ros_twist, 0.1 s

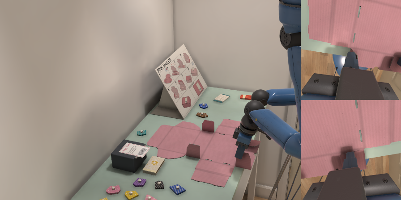R 308 -56 22, 18 3 -98, 17 -98 1, 0. L 274 128 63, 21 4 -98, 18 -98 -1, 0. Base. Camera -179 1315 964, 53 -71 -45, -82 -57 -6

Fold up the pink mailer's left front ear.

right_twist: {linear: {x: 0.000, y: 0.000, z: 0.000}, angular: {x: 0.00, y: 0.00, z: 0.00}}
right_gripper: {position: 0.000}
left_twist: {linear: {x: 0.017, y: -0.104, z: -0.088}, angular: {x: -0.01, y: 0.06, z: 0.00}}
left_gripper: {position: 0.000}
cmd_vel: {linear: {x: 0.000, y: 0.000}, angular: {z: 0.00}}
